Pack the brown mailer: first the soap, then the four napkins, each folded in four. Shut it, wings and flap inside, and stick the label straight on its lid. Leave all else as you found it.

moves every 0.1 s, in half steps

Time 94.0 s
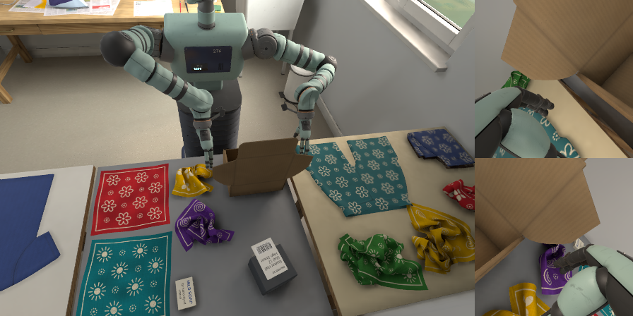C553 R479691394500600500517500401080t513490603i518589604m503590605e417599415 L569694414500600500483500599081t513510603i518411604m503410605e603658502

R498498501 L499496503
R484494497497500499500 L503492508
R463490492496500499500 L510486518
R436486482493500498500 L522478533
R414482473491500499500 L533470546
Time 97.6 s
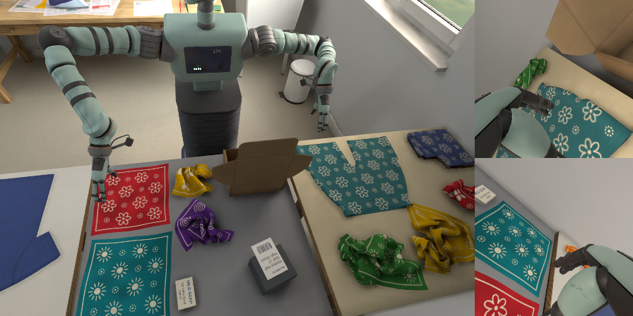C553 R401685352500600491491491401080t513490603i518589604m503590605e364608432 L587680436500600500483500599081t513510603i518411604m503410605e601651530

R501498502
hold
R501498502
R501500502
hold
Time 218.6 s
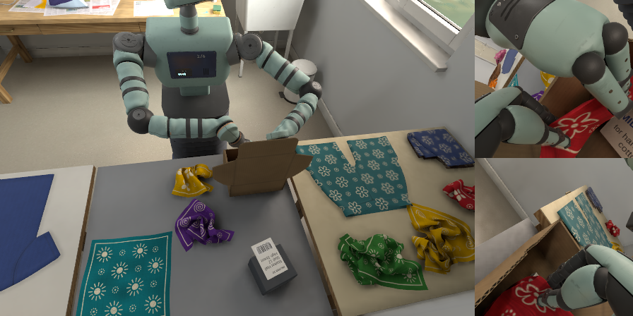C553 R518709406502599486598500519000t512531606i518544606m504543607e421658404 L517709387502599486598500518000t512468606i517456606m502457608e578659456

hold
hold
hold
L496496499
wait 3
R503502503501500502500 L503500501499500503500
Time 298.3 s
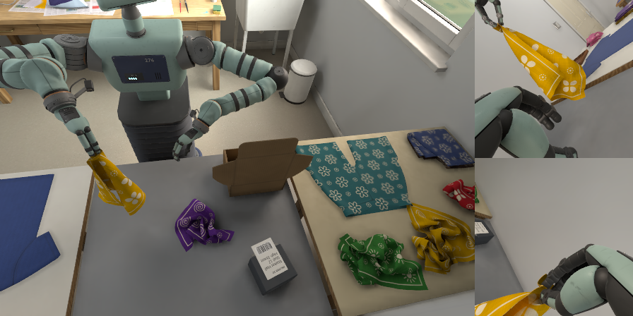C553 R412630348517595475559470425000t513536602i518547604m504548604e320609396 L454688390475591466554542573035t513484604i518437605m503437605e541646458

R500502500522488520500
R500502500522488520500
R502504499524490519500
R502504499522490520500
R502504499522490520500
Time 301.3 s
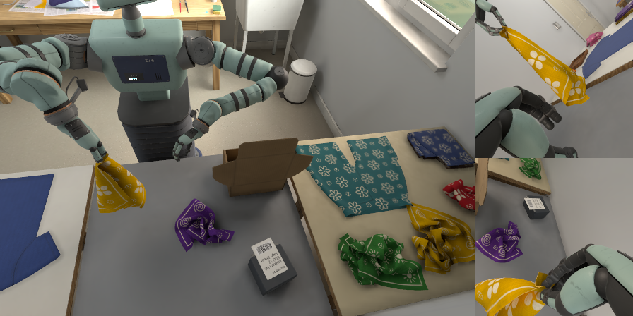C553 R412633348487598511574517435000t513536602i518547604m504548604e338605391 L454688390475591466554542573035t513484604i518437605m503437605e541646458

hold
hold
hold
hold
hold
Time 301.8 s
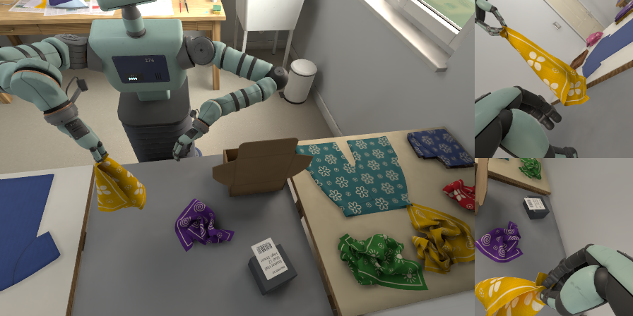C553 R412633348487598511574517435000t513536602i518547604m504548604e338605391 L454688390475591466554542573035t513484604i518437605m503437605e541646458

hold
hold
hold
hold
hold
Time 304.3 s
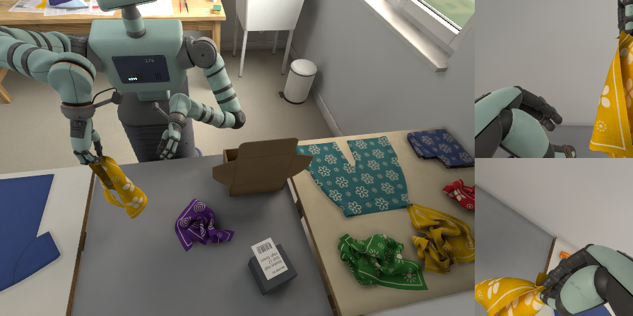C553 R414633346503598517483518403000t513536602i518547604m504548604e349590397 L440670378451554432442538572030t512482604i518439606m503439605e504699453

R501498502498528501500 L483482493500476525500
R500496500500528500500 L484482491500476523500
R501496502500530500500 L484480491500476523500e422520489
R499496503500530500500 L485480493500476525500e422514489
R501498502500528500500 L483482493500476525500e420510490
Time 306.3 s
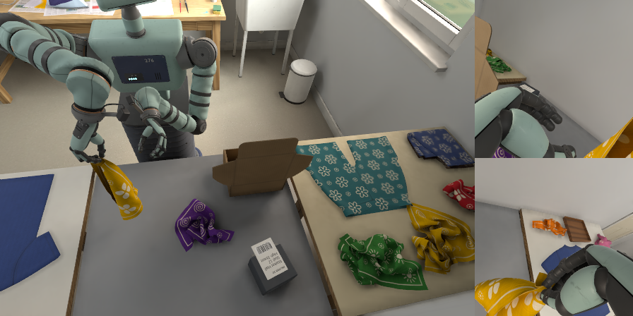C553 R415633346511598513435517426000t513536602i518547604m504548604e363585401 L433661372466535413407500536030t512482604i518439606m503439605e461705447

hold
hold
hold
hold
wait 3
Le524494483
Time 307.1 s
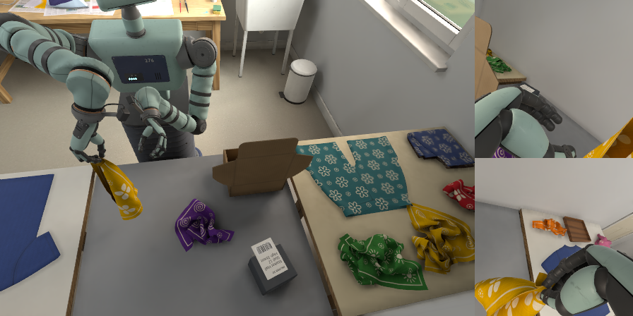C553 R415633346511598513435517426000t513536602i518547604m504548604e363585401 L433661372466535413407500536030t512482604i518439606m503439605e461705447

L501498502498500501500e549484464
Le558478454
Le554472454
R501496502 Le542472464
hold
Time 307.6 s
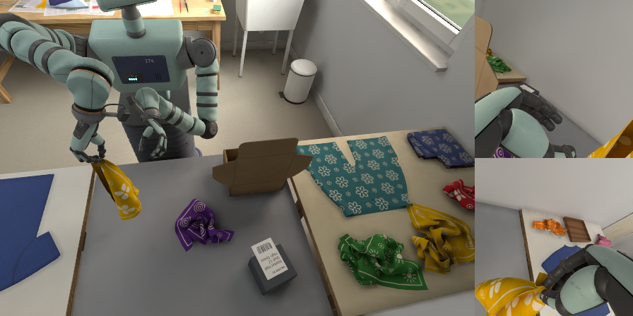C553 R415633345511598513435517426000t513536602i518547604m504548604e364585401 L433661372466534412407500536030t512482604i518439606m503439605e474699437

L499496503
hold
hold
hold
hold
hold
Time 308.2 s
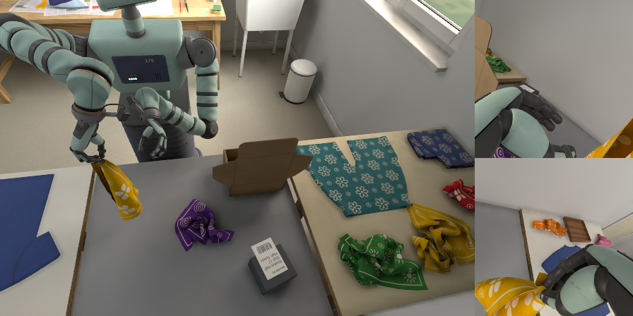C553 R415633346511598513435517426000t513536602i518547604m504548604e364585401 L433661372466534412407500536030t512482604i518439606m503439605e474699436

hold
hold
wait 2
R509498507500506500500 L506502504498502501500
R517500513500512500500 L512508509496502501500
R527502518498518501500 L521514512492502503500e536514525
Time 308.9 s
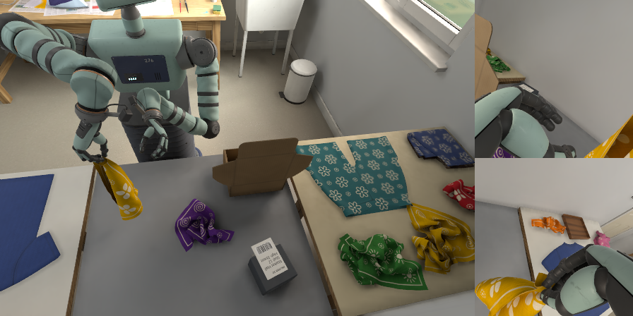C553 R417633347512598513432518429000t513536602i518547604m504548604e366585401 L434662372465533412407500537030t512482604i518439606m503439605e477699438

R536504524500522500500 L528520514489502504500e543518538
R538504525500524500500 L529522515489504504500e549516542
R538504523500524500500 L528520514489504506500e547512543
R530504519500518500500 L523516511491502505500e538510535
R520502514500512500500 L513510508494502502500e526506525
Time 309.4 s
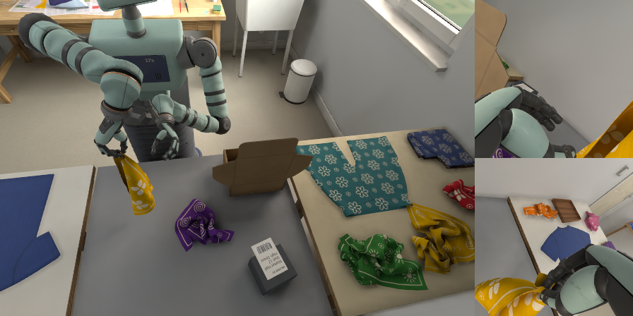C553 R427635352514598510419517444000t513536602i518547604m504548604e378586405 L441668375462523410408499539030t512482604i518439606m503439605e488703449

R507498508500508500500 L504504505e513502514
L499500503498500501500e506500504
R497498503
hold
hold
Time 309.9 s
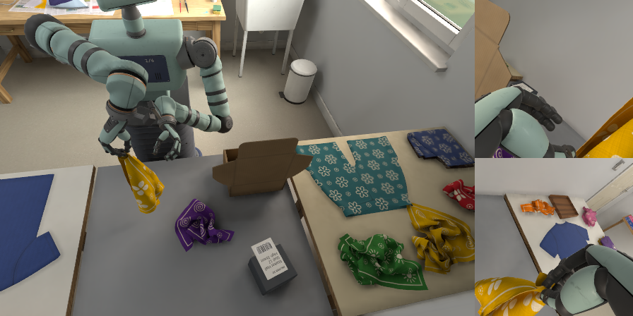C553 R428636353514598510417517447000t513536602i518547604m504548604e381587405 L442668376461521410408500540030t512482604i518439606m503439605e490704450

hold
R496496501 L499496503
hold
hold
hold
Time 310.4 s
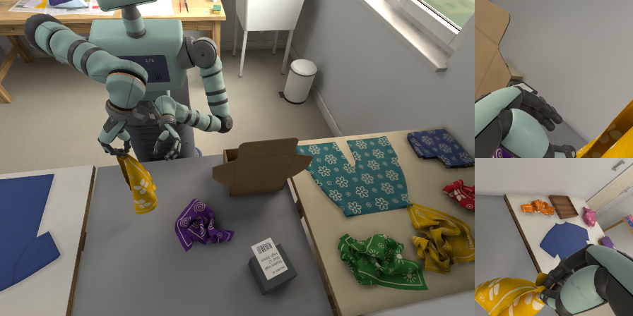C553 R428635353514598510417517447000t513536602i518547604m504548604e380587405 L442668376461521410408500540030t512482604i518439606m503439605e490704450

hold
hold
hold
hold
hold
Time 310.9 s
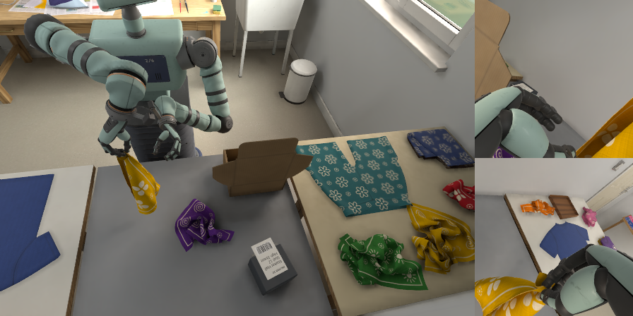C553 R428635353514598510417517447000t513536602i518547604m504548604e380587405 L442668376461521410408500540030t512482604i518439606m503439605e490704450

hold
hold
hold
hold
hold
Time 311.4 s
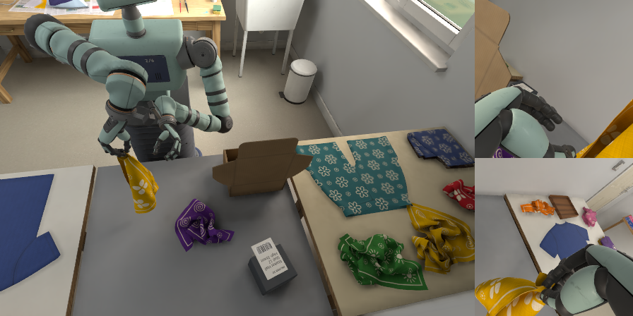C553 R428635353514598510417517447000t513536602i518547604m504548604e380587405 L442668376461521410408500540030t512482604i518439606m503439605e490704450

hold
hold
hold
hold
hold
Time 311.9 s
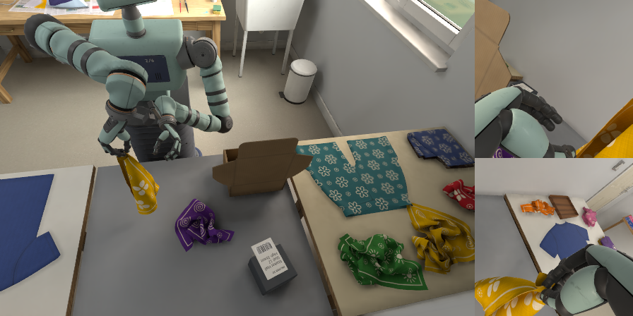C553 R428635353514598510417517447000t513536602i518547604m504548604e380587405 L442668376461521410408500540030t512482604i518439606m503439605e490704450

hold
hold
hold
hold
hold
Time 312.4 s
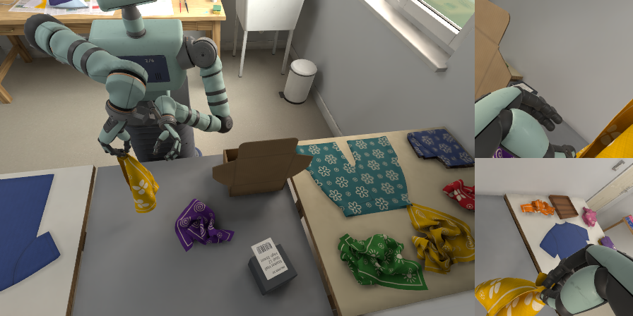C553 R428635353514598510417517447000t513536602i518547604m504548604e380587405 L442668376461521410408500540030t512482604i518439606m503439605e490704450

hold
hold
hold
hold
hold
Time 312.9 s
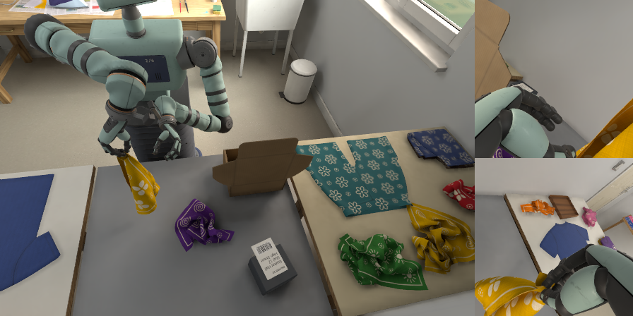C553 R428635353514598510417517447000t513536602i518547604m504548604e380587405 L442668376461521410408500540030t512482604i518439606m503439605e490704450

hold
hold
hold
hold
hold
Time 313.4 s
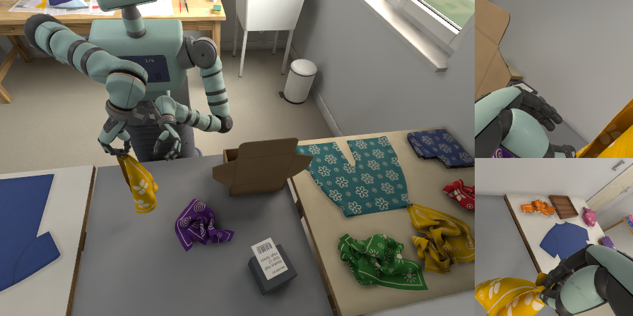C553 R428635353514598510417517447000t513536602i518547604m504548604e380587405 L442668376461521410408500540030t512482604i518439606m503439605e490704450

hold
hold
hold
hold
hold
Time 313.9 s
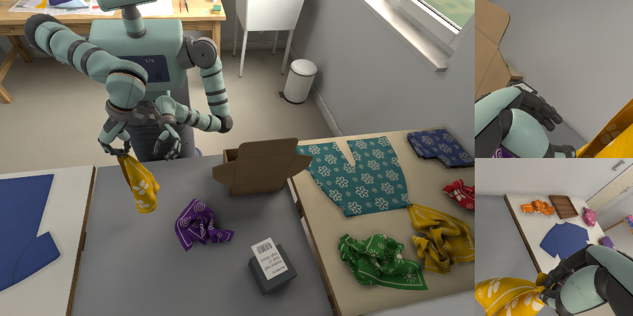C553 R428635353514598510417517447000t513536602i518547604m504548604e380587405 L442668376461521410408500540030t512482604i518439606m503439605e490704450

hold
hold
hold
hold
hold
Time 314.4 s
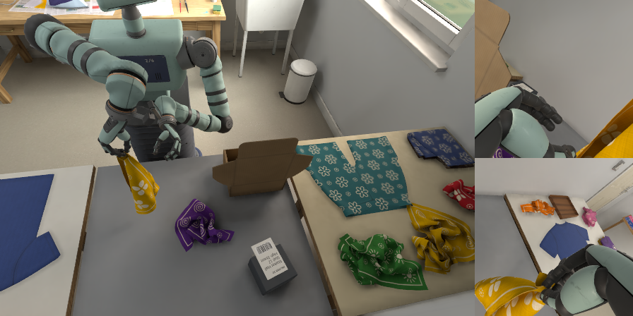C553 R428635353514598510417517447000t513536602i518547604m504548604e380587405 L442668376461521410408500540030t512482604i518439606m503439605e490704450

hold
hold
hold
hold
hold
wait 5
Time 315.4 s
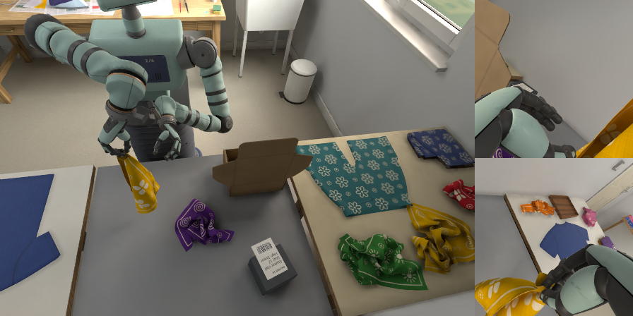C553 R428635353514598510417517447000t513536602i518547604m504548604e380587405 L442668376461521410408500540030t512482604i518439606m503439605e490704450

L498494494
L498492484e489500493
L497490473e479502495
L495490468e474502492
L493490467e473502488
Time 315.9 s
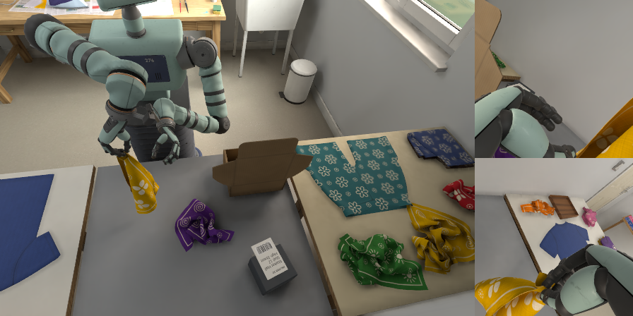C553 R428635353514599510417517447000t513536602i518547604m504548604e380587405 L442667370461521410408500540030t512482604i518439606m503439605e486704449

L493490467e473502488
L493492467e473500488
R497496503 L491494467
L491496467
L488498466
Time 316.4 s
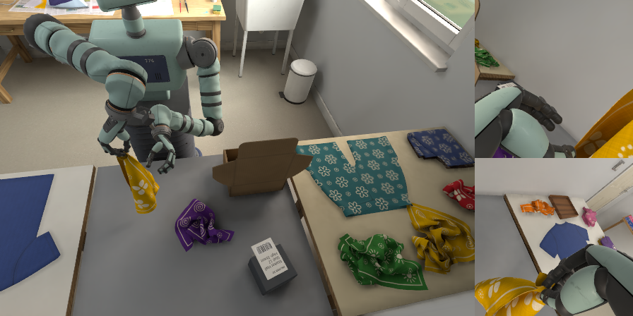C553 R428635353514598510417517447000t513536602i518547604m504548604e380587405 L440666360461521410408500540030t512482604i518439606m503439605e480703445

L488498466
L488500466
L490504465e500484475
L492508465e505484477
L495516479e505492490
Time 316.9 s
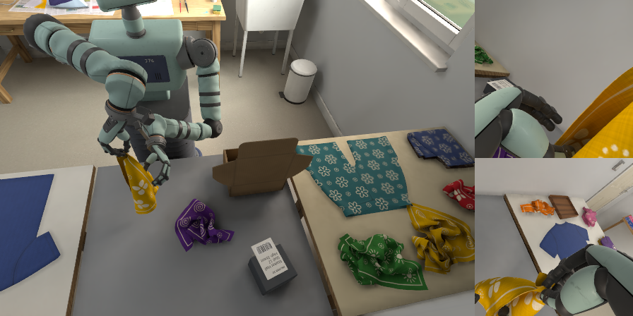C553 R428635353514598510417517447000t513536602i518547604m504548604e380587405 L437668350461521410408500540030t512482604i518439606m503439605e479700439

L496522495e508500504
L499522504
L500518506
L498510505
L497502503
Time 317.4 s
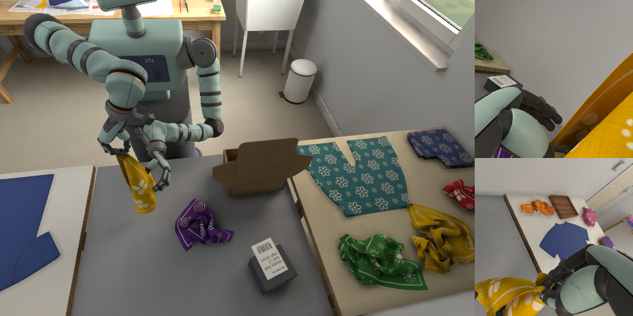C553 R428635353514598510417517447000t513536602i518547604m504548604e380587405 L437673349461521410408500540030t512482604i518439606m503439605e480701440

hold
hold
hold
hold
hold
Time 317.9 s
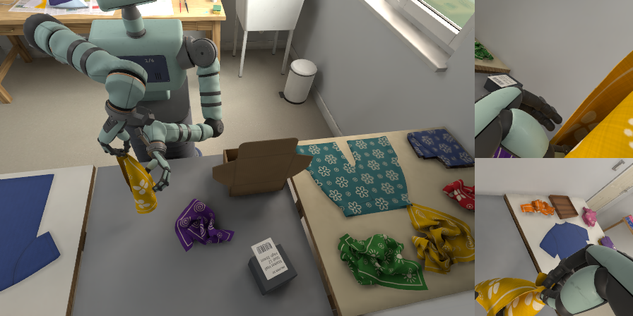C553 R428635353514598510417517447000t513536602i518547604m504548604e380587405 L437673349461521410408500540030t512482604i518439606m503439605e480701441

hold
hold
L499496503
hold
hold
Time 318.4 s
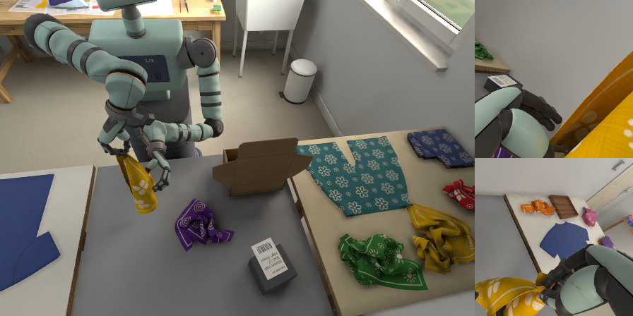C553 R428635353514598510417517447000t513536602i518547604m504548604e380587405 L437673349461521410408500540030t512482604i518439606m503439605e480701441

hold
hold
hold
R499496503 L499500503t500497500i500503500m500502500
R499492503 L498504505t500495500i500505500m500505500
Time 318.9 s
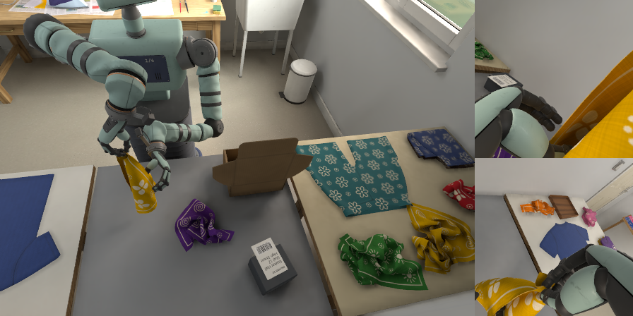C553 R428635353514598510417517447000t513536602i518547604m504548604e380587405 L437674349461521410408500540028t512481605i518441606m503440605e480701441

R499490503 L498510507t500498500i500501500m500501500
R499488503 L501514508t501490498i500506498m500503499
R499486503 L501516508t500498500i500502500m500502500
R497486503 L500514506t501494499i500506499m500503500
R497488503 L498514507t501489497i500508498m500505499
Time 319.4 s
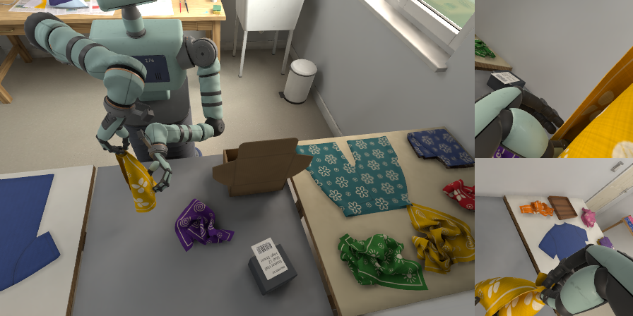C553 R428632353514598510417517447000t513536602i518547604m504548604e381586406 L437678351461521410408500540016t513474604i518447605m503444605e481702443

R499488503 L499514509t500502500i500499500m500501500e510502505
R499490503 L500512506t499505501
R499492503 L501508504
hold
hold
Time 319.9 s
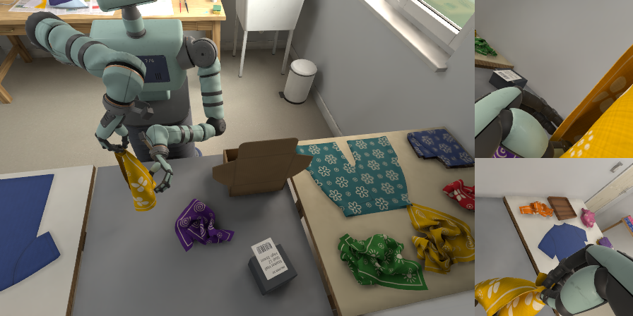C553 R428631353514598510417517447000t513536602i518547604m504548604e381586406 L437681352461521410408500540019t513476604i518445605m503445605e482703445

R497496503
hold
hold
L499498503
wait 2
Lt500495500i500503500m500504500
Li500504500m500505500
Lt500495500
Lt500496500i500504500m500505500
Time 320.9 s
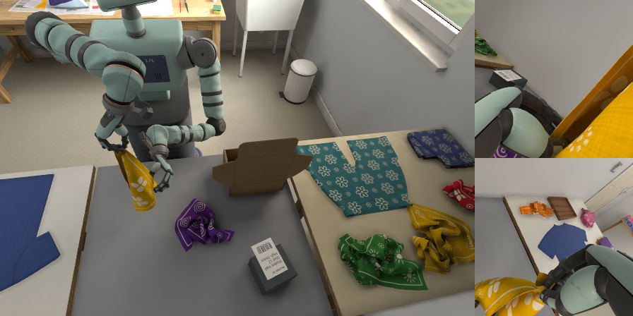C553 R428631353514598510417517447000t513536602i518547604m504548604e381586406 L437681352461521410408500540012t513473604i518448605m503448605e482703445

Lt500496500i500504500m500505500
Lt500496500i500504500m500505500
Lt500496500i500504500m500505500
Lt500496500i500504500m500505500
Lt500496500i500505500m500505500
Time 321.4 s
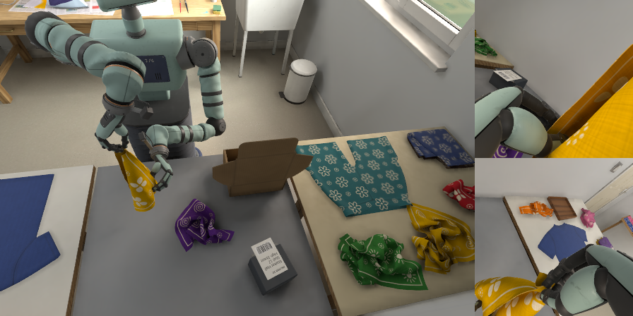C553 R428631353514598510417517447000t513536602i518547604m504548604e381586406 L437681352461521410408500540001t513468604i518453605m503455605e482703445

Lt500495500i500505500m500505500
Lt500495500i500505500m500505500
Lt500494499i500506498
Li500504499m500503499
Lt501489497i499507498m501505498
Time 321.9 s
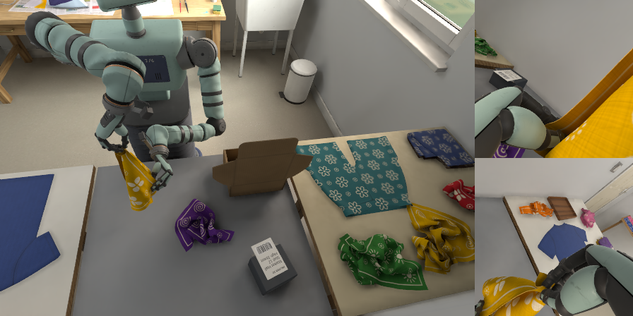C553 R428631353514598510417517447000t513536602i518547604m504548604e381586406 L437681352461521410408500540000t513467606i518458606m503460607e482703445

Lt501485495i499508497m501506497
hold
hold
hold
hold
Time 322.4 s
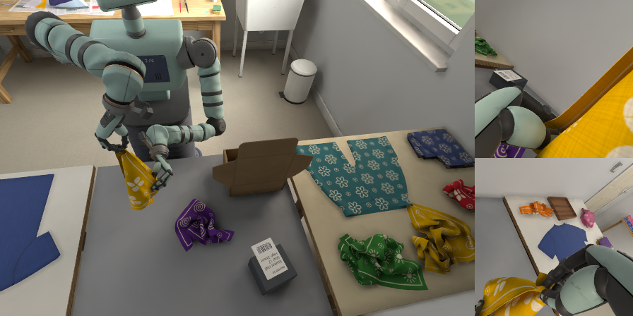C553 R428631353514598510417517447000t513536602i518547604m504548604e381586406 L437681352461521410408500540000t513465605i519457606m503460607e482703445

hold
hold
hold
hold
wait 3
R489498500498494501500 L498494501504504492500
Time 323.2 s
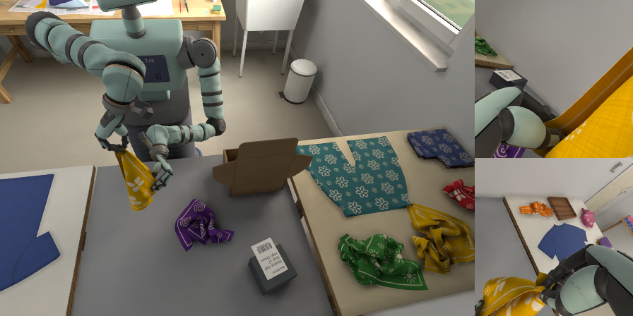C553 R428631353514598510417517447000t513536602i518547604m504548604e381586406 L437681352461521410408500540000t513465605i519457606m503460607e482703445

R482500496496486501500 L499492498506508487500e502496495
R471502491494480500500 L498490494510510482500e500496494
R462504488492474501500 L499486492515514476500
R457508485492472503500 L499484490516516473500
R459508485492472503500 L500484487514516474500
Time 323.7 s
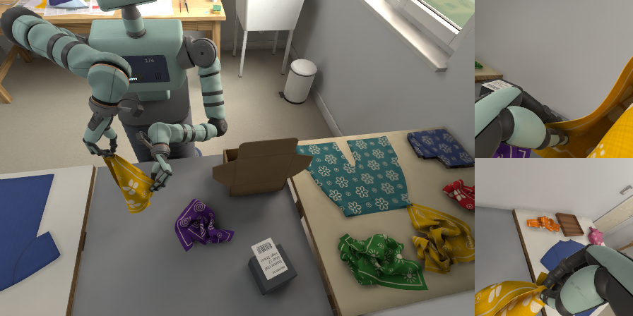C553 R420633349511599507429513431000t513536602i518547604m504548604e368583404 L437680350457538418414512550000t513465605i519457606m503460607e485700441

R460510482492472503500 L502484487515516476500
R459512480492472503500 L501482485517516475500
R456514477492472503500 L500480483516516473500e516464461
R453516476492472503500 L500478481516516473500e515460459
R455518475492472503500 L500476481516516473500e511460458
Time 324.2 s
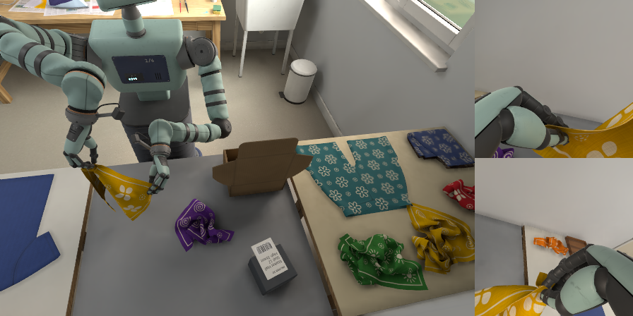C553 R408637343507600502450505413000t513536602i518547604m504548604e351586400 L438676345458560432427522565000t513464605i519457606m503460607e489692432

R457520473492472503500 L499476479516516473500e507458459
R461522473492472503500 L500476477514516474500e505456460
R465522472492472503500 L500476477515516476500e503454461
R467526471491470503500 L500476477517516475500e499452462
R469528471491472503500 L500474475516516473500e497448461
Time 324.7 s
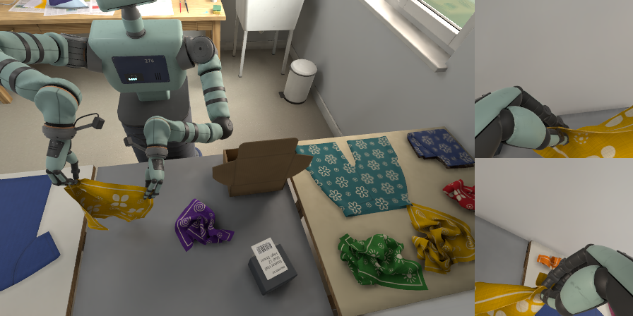C553 R398644334505600496476497403000t513536602i518547604m504548604e336594397 L438671339466579449445527579000t512464605i519457606m503460606e490680421

R470528470492472503500 L500472475514516474500
R474528469492472503500 L501472472514516474500
R481524469492472501500 L501472472516514473500
R483524470492472503500 L501472472516514473500
R486520471492472503500 L499472473515516476500
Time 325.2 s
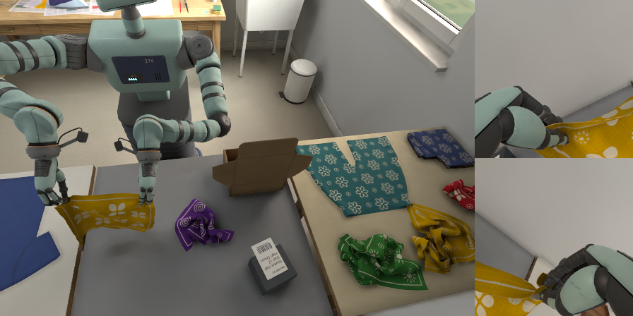C553 R391652324504599490503490401000t513536602i518547604m504548604e327604395 L438665331482592466464526590000t512464605i519457606m503460606e487666412

R489518470492472501500 L498472471515516476500
R491516469490472501500 L500470470514516474500
R493516468491472503500 L500470470515516476500
R498510475492476503500 L500476477512512481500
R500506483496484499500 L501482485507508485500
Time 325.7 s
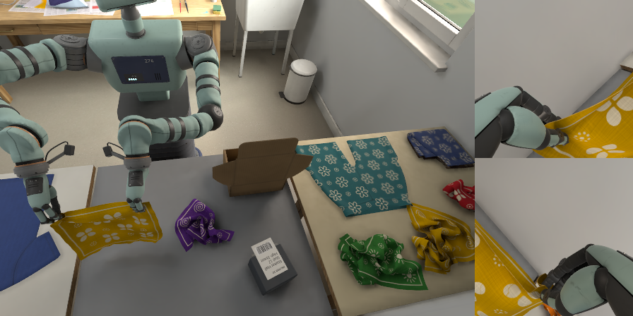C553 R389657315505599484528483405000t513536602i518547604m504548604e324612393 L438659323500598482482518597000t512464605i519457606m503460606e480650405

R502502493498492501500 L500488494
R503496501498498501500 L501494502499502498500
hold
R501496504
hold
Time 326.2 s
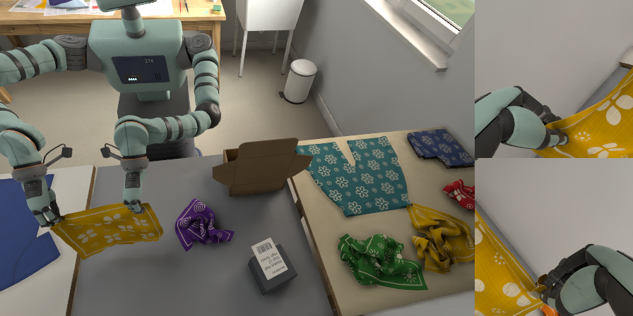C553 R389658314505598483531482407000t513536602i518547604m504548604e324613393 L438658322503598483485517597000t512464605i519457606m503460606e478648405

L501496502
R503498503
R506498504 L501496504
hold
hold
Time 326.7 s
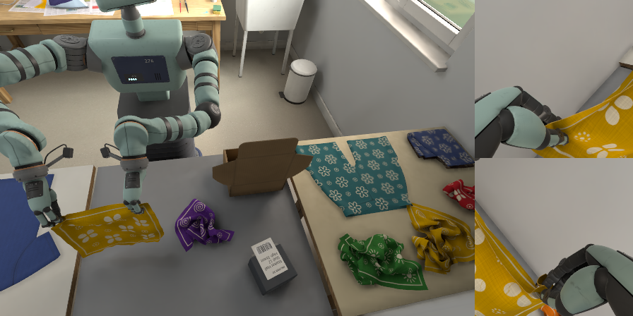C553 R390658314506598483531482407000t513536602i518547604m504548604e324613393 L438658322503598483485518597000t512464605i519457606m503460606e478648405

hold
hold
hold
hold
hold
